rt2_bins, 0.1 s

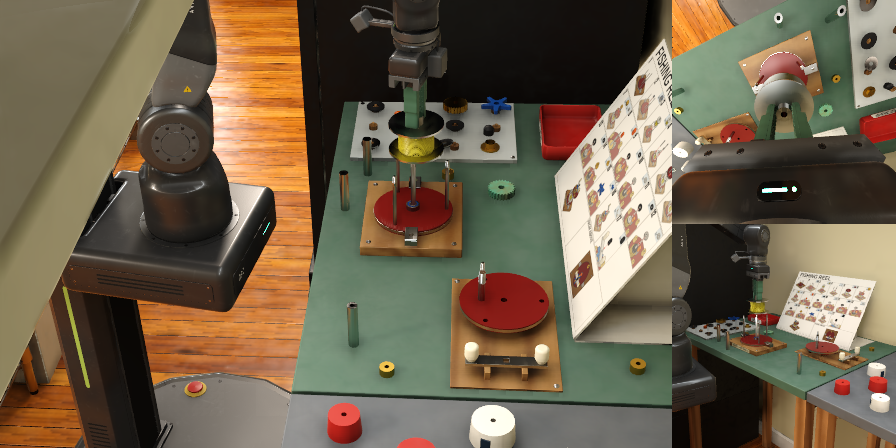R 428 71 193, 0 0 -100, 11 99 0, 22. Base. Camera 729 -1367 1041, -24 78 -58, 96 26 -4

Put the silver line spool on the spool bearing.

0 128 128 127 128 128 128 255 128 128 128
